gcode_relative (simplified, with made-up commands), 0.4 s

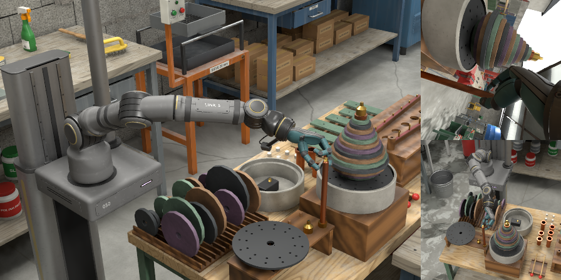R 731 237 270, 78 -35 -53, 48 87 14, 12, tips 13 21 104, 13 56 105, 5 37 62. Base. Camera 1501 -949 1089, -62 63 -47, 73 68 -4

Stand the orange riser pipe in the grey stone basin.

G91 G1 X3.2 Y-1.8 Z-1.7 A0.0 B0.0 C0.0 S2.8
M100 (thumb) 0.5 5.4 0.1
M100 (index) 1.1 -6.7 0.2
